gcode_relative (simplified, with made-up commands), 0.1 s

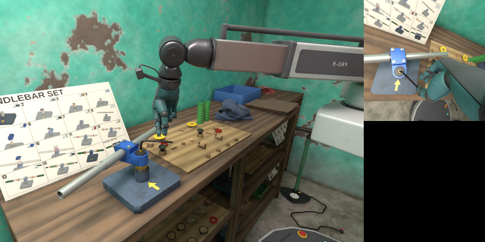R 348 613 177, -40 12 -91, 89 -19 -42, 17, tips 15 31 122, 24 64 123, 7 64 123, -9 31 79, -18 32 70. Base. Camera -169 892 433, 78 -52 -36, -55 -83 2

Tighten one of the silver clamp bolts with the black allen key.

G91 G1 X-1.1 Y1.4 Z1.5 A-1.1 B-4.1 C-0.8 S17.5
